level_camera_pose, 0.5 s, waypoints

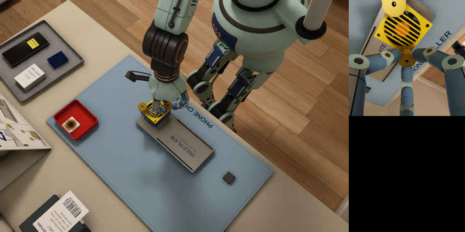R -22 771 432, 0 100 0, 64 0 77, 19, tips 0 -18 146, 15 8 146, -15 9 146. Base. Camera 888, -1 89 46, 100 1 0
R494693358500600500564500577019t500500500i500500500m500500500 B500500500

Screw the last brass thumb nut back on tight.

R494693358500600500572500569004t500511495i484492492m515492492
